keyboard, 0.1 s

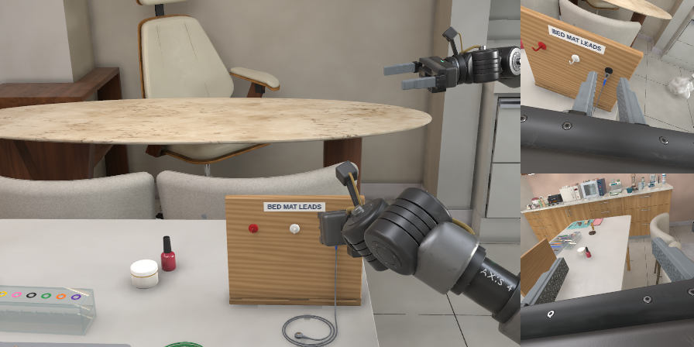R 309 338 1483, -99 7 -16, -16 -5 99, 110. L 125 453 969, -11 33 94, 99 -3 12, 27. Camera 679, -1 36 93, 100 2 0

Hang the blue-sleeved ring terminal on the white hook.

L> a1 f13 w9 k2 e2 x3
